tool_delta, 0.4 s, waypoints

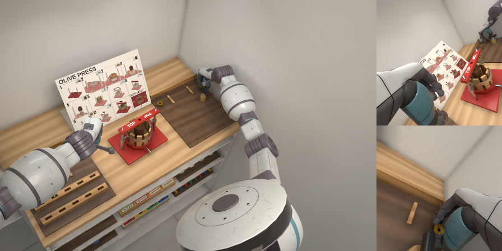R 298 1401 1296, 5 100 6, -40 -3 92, 19, tips 21 36 153, 34 74 155, 9 77 154. L -190 1172 743, -1 98 17, 4 17 -98, 35, tips 21 -30 154, 34 -85 155, 9 -86 154. Base. Camera 1430, 12 80 58, 99 -15 0

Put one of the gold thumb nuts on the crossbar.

R503499478499500499485t502515496i498492498m500493498 L500500500500500500501t500500500m500500500 B500500500
